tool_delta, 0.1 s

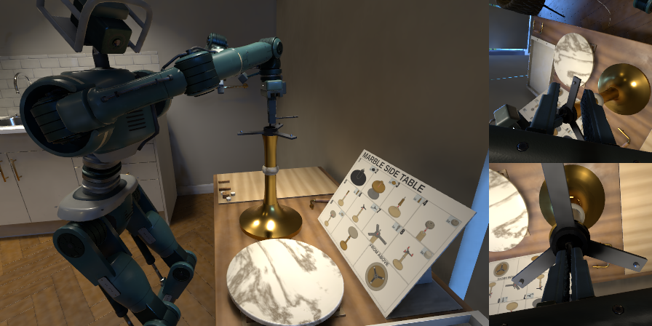R 82 174 859, 3 100 -2, -13 3 99, 5. L -84 75 947, 8 70 -71, -6 71 70, 26. Base. Camera 559, -1 35 94, 100 4 0

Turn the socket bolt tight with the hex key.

R500500503500500500495 L500500500500500500500 B500500500
